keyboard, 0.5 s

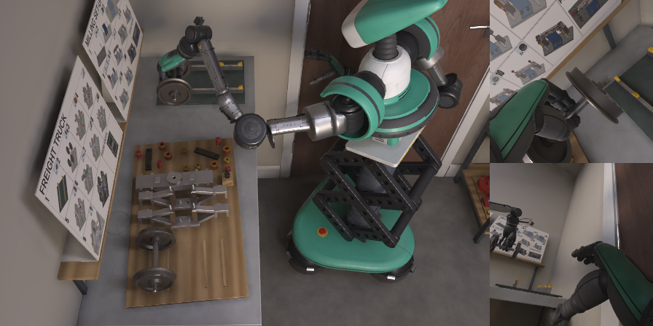R 243 1264 1421, -98 15 -14, -18 -95 24, 96, tips 15 -12 123, 21 106 124, 4 106 125, -13 107 122, -28 104 102. L -237 1102 1193, 4 100 -3, 99 -4 -10, 0, tips 17 -41 122, 22 -58 125, 4 -54 125, -13 -55 121, -28 -52 109. Base. Camera 1299, -1 79 61, 100 1 0

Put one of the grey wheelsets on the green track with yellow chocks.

L> a32 f20 w110 e2 j1 x1
